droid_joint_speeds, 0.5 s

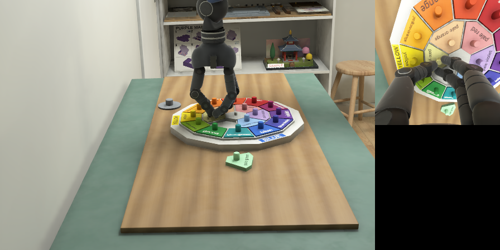R joints 125 20 -126 110 -59 24 -23, 715 -51 61, 0 0 -100, -95 -32 0, 0, tips 0 -11 176, 15 16 178, -15 3 175. Torso joints 523. Base. Camera 264 1133 510, 38 -85 -36, -92 -39 -4

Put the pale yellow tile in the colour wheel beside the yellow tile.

[0.01, 0.00, 0.01, 0.00, -0.01, 0.02, 0.00, 0.90, 0.000, -0.033, 0.005, 0.000, 0.034, 0.006, 0.000, 0.030, 0.004, 0.000, 0.000, 0.000, 0.000]
